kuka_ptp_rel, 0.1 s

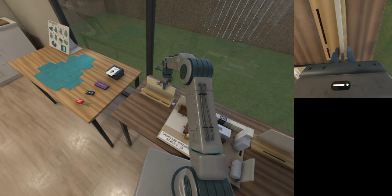R joints -17 57 7 68 -8 55 -49, 665 231 102, 0 0 -100, 96 -26 0, 23. Torso joints 551. Base. Camera -4 173 777, 60 19 -78, 30 -95 0

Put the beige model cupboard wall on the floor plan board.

PTP_REL {A1 -0.04, A2 0.09, A3 0.00, A4 -0.08, A5 -0.01, A6 0.03, A7 0.03}
GRIP(0.2)
